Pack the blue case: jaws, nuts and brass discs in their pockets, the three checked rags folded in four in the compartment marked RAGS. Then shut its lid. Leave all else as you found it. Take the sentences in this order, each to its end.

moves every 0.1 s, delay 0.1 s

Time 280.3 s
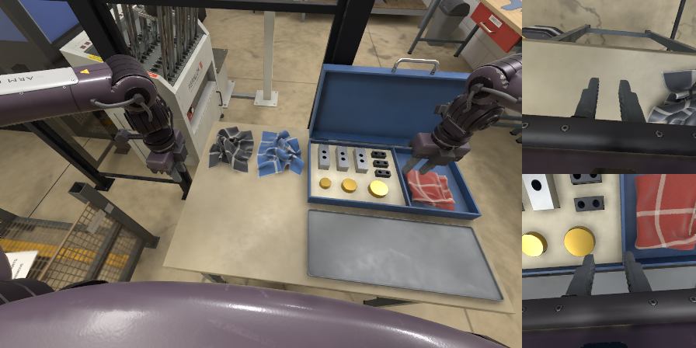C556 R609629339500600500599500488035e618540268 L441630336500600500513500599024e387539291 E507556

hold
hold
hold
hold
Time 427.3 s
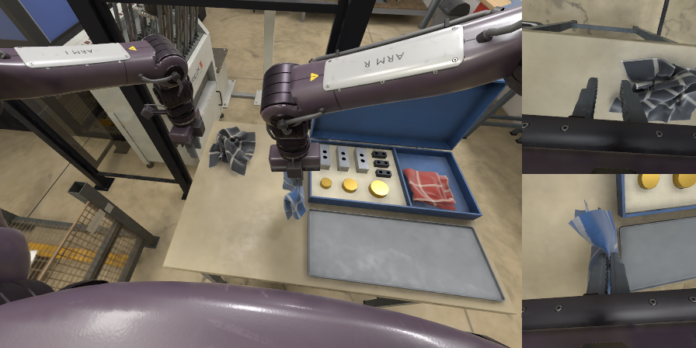C556 R529623326521598497597479488003e571519294 L449631358500600500513500599028e405536304 E507556

R552492502500500499500e532490486
R553492502500500498500e531493485
R553493502e530495484
R553493502e529495483
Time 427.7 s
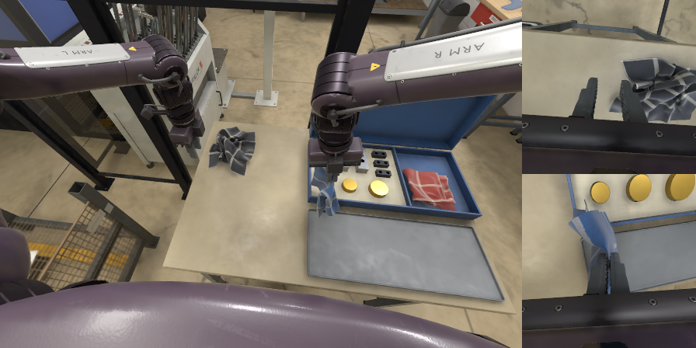C556 R552620327522597497597478488003e586515287 L449631358500600500513500599028e404536304 E507556

R554492502500500499500e527496482
R554492502500500498500e524497482
R553493502e521499483
R553494503500500498500e518500485
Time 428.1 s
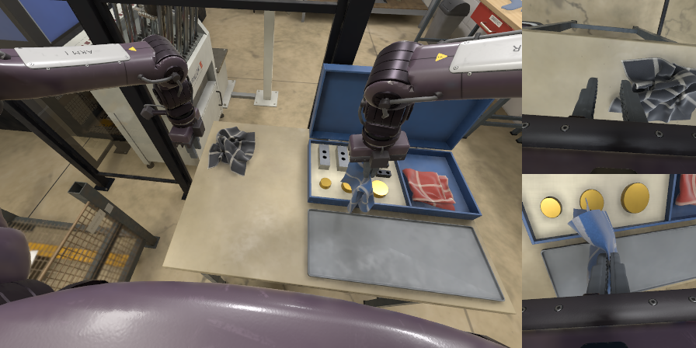C556 R575617329524597497596476488003e598513278 L449631358500600500513500599028e404536304 E507556

R553496505500500497500e515503489
R553498507500500496500e516510492
R553499507500500496500e513512495
R553500507500500496500e509510497
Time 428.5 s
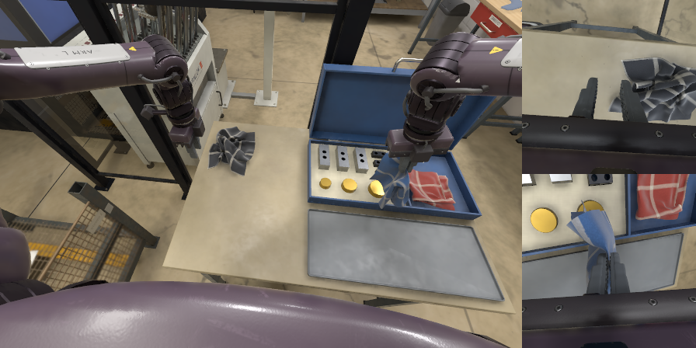C556 R599616332528596497595472488003e605516273 L449631359500600500513500599028e404536304 E507556

R553499508500500495500e509513499
R552499507500500496500e508513501
R552499507500500496500e506514503
R552499507500500495500e505515504
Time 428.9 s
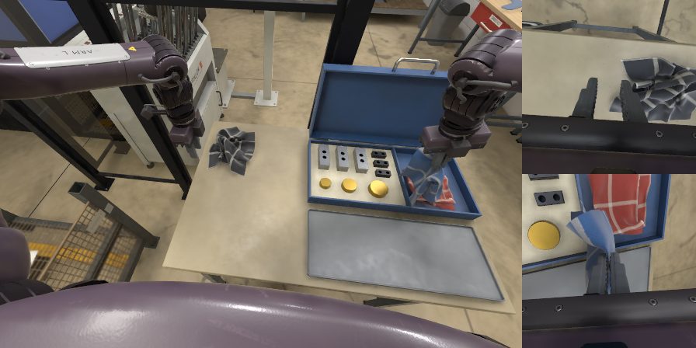C556 R623616336533594496594467489003e610521271 L449631358500600500513500599028e404536304 E507556

R552499507500500496500e503516506
R552499508500500496500e501518508
R553499508500500496500e500522511
R552499508500500495500e497523514
